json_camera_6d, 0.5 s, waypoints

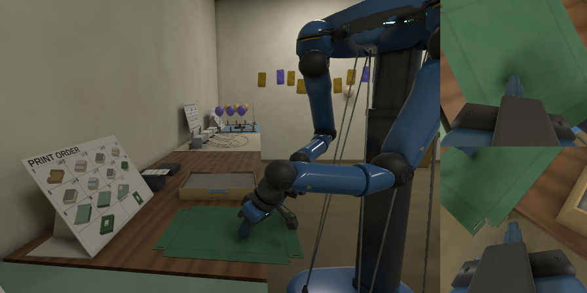R 197 233 903, -53 80 -29, -61 -13 78, 0. L 67 245 696, -34 79 51, 69 -16 71, 0. Base. Camera 395, -4 -98 -19
{"right": {"position": [0.197, 0.233, 0.903], "rotation": [-0.583, -0.592, -0.557, -0.612, -0.131, 0.780], "gripper": 0.000}, "left": {"position": [0.067, 0.245, 0.696], "rotation": [-0.639, -0.591, 0.492, 0.689, -0.155, 0.708], "gripper": 0.000}, "base": [0.000, 0.000, 0.000]}

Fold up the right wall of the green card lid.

{"right": {"position": [0.191, 0.208, 0.873], "rotation": [-0.585, -0.590, -0.557, -0.612, -0.130, 0.780], "gripper": 0.000}, "left": {"position": [0.068, 0.253, 0.697], "rotation": [-0.644, -0.583, 0.495, 0.688, -0.161, 0.707], "gripper": 0.000}, "base": [0.000, 0.000, 0.000]}
